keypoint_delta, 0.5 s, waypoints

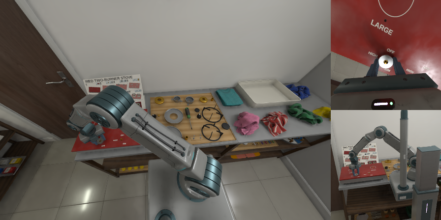R -415 665 290, -1 100 0, 79 0 61, 39. Base. Camera 758, 0 78 63, 100 0 0

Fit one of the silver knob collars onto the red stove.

R501506501528500521468500474 B500500500
